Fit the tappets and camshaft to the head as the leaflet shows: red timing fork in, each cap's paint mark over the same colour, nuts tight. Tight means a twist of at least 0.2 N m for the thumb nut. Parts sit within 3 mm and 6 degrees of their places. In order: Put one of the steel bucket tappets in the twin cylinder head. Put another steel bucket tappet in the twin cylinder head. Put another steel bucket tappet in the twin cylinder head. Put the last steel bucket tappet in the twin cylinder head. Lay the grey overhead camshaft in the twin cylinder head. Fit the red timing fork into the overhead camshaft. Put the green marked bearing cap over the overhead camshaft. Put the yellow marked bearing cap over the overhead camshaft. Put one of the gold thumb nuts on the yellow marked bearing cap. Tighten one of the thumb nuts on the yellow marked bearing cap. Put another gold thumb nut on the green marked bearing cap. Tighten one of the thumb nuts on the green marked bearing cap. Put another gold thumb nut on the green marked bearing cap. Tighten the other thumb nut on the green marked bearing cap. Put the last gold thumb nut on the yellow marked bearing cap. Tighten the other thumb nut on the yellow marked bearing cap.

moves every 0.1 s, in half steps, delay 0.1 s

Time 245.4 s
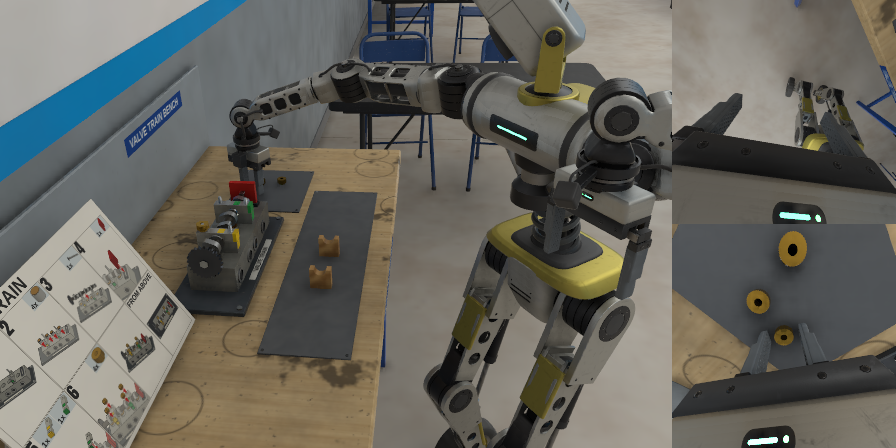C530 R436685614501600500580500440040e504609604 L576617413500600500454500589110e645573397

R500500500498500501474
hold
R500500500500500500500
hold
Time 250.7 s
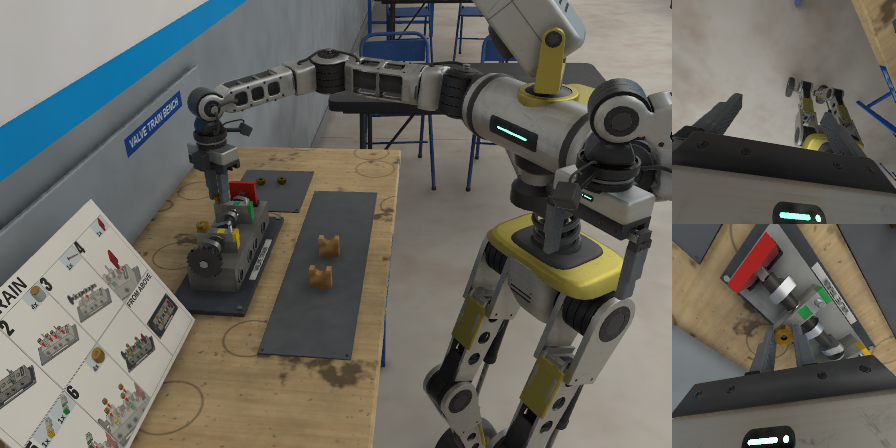C530 R428656548499600499571500430024e491597584 L576617413500600500454500589110e645573397

R503502503501620497500
R503502503499620498500
R503502503499620498500
R503502503499620498500e500492500
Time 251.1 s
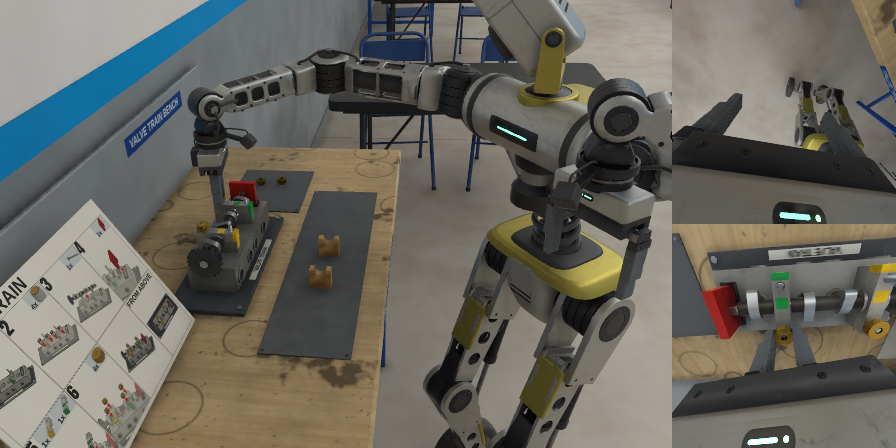C530 R428656548499600499492499400024e491597584 L576617413500600500454500589110e645573397

R503502501499620498500
R503502501500620500500
R503502501500620500500
R503502501499620498500
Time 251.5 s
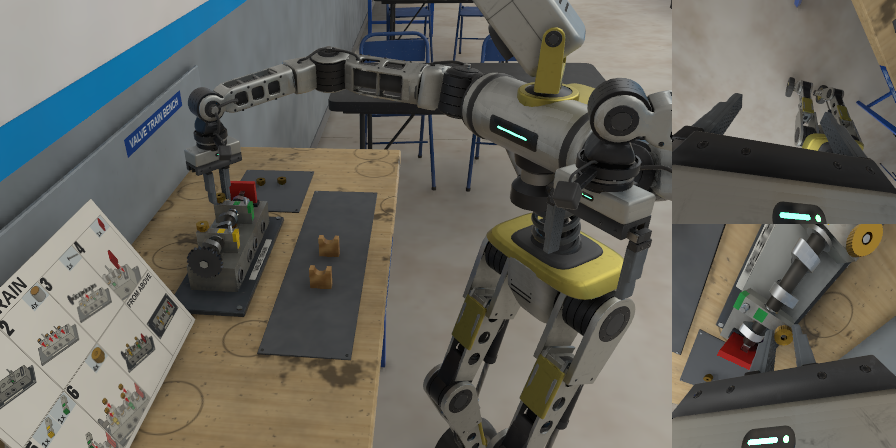C530 R428656548499600500419499442024e491596584 L576617413500600500454500589110e645573397

R503502501499620498500
R503502501500620500500
R503502501500620500500
R503502501500612500500e503492501
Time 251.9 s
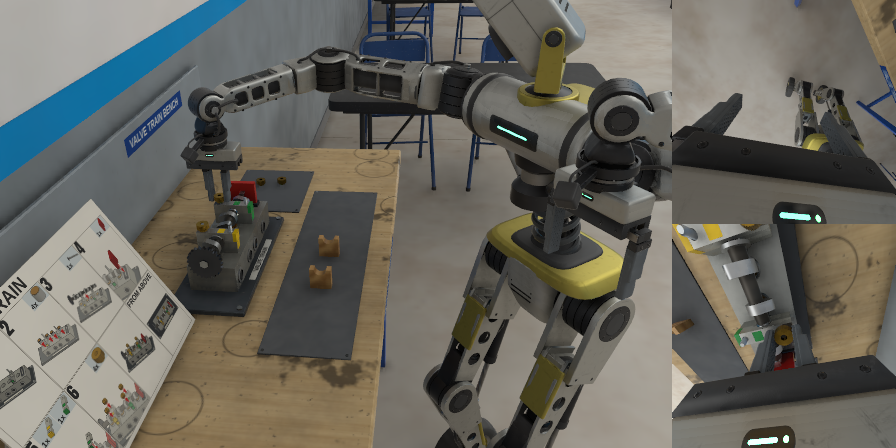C530 R428657548499600500403499525024e491596584 L576617413500600500454500589110e645573397

R503502501500572500500
hold
hold
R501502502500500500500
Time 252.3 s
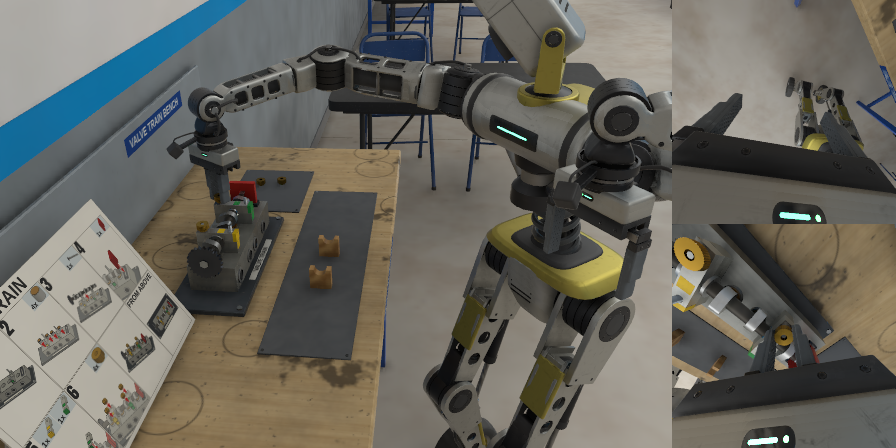C530 R429657548500600500423499563024e491595583 L576617413500600500454500589110e645573397

R501502502500498500510
R501502502500488500509
R500502500500470500500
R499500498500434500500
R499498498500398500500
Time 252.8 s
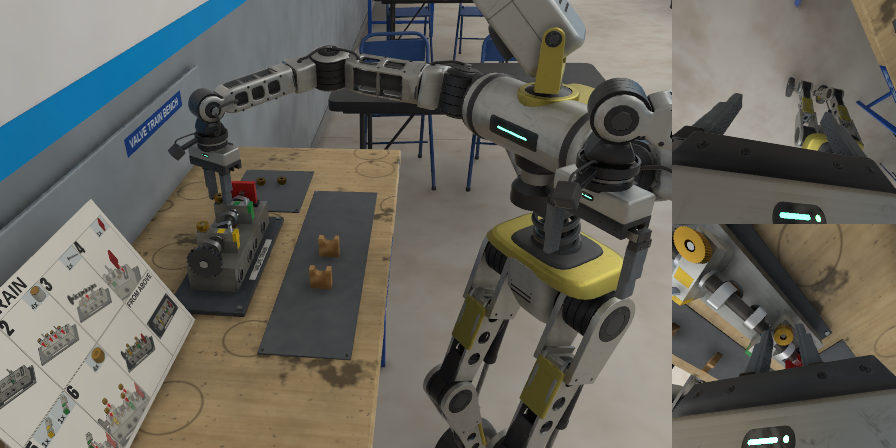C530 R429657549500600500417500556033e491595584 L576616413500600500454500589110e645573397

R500498500500382500500
R500500500500378500500
R500502500500378500500
R500500500500378500500
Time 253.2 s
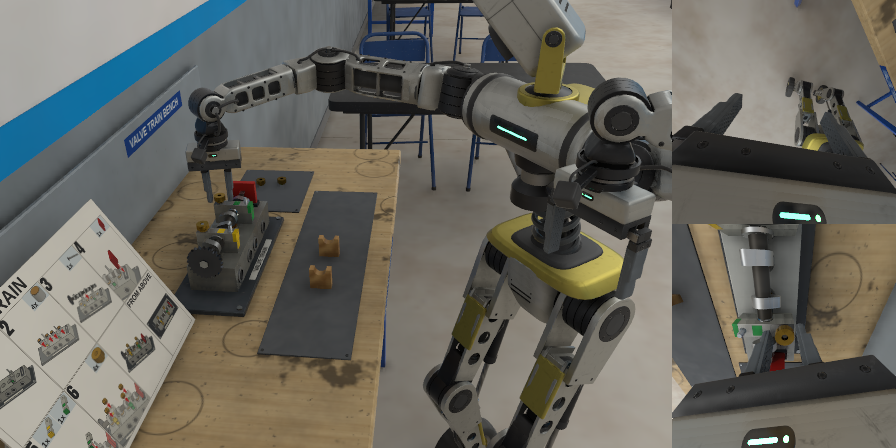C530 R429657548500600500402500479033e491596584 L576616413500600500454500589110e645573397

R500500500500378500500e500498500
R500500500500376500500
R499500498500376500500
R500500500500378500500
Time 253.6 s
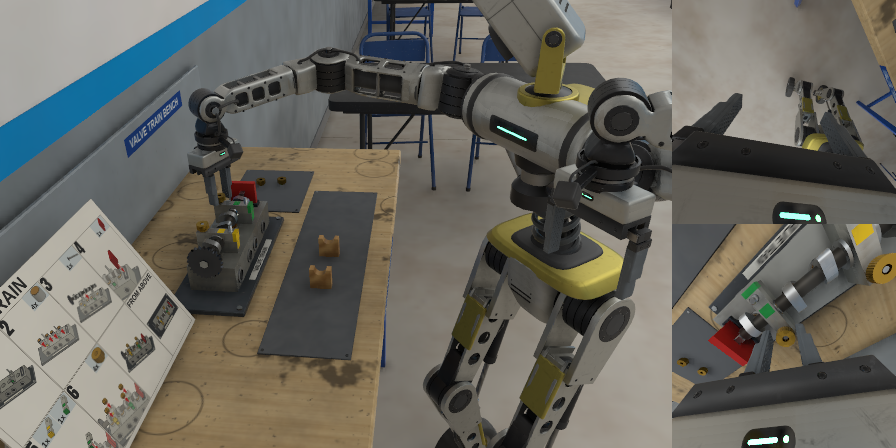C530 R429657548500600500455500411033e491596584 L576617413500600500454500589110e645573397

R500500500500378500500
R500500500500378500500
R500500500500378500500
R500500500500378500500e499494498
